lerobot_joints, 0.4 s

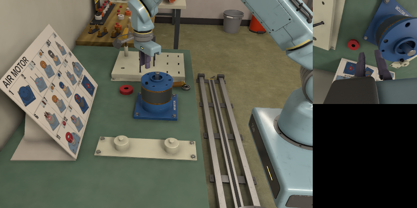R joints 16 43 -19 93 3 55 82, 548 -265 122, 0 0 -100, -65 76 0, 22. Torso joints 585. Base. Camera 463 624 574, 3 -81 -58, -100 -5 2
{"j1.pos": 16.2, "j2.pos": 42.8, "j3.pos": -18.9, "j4.pos": 93.0, "j5.pos": 3.0, "j6.pos": 55.2, "j7.pos": 82.4, "grip.pos": 30, "t1.pos": 584.8, "forward.pos": 0.0, "left.pos": 0.0, "turn_left.pos": 0.0}

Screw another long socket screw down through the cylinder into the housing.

{"j1.pos": 29.1, "j2.pos": 48.1, "j3.pos": -7.1, "j4.pos": 81.7, "j5.pos": -9.0, "j6.pos": 58.9, "j7.pos": 42.4, "grip.pos": 30, "t1.pos": 584.7, "forward.pos": 0.0, "left.pos": 0.1, "turn_left.pos": 0.0}
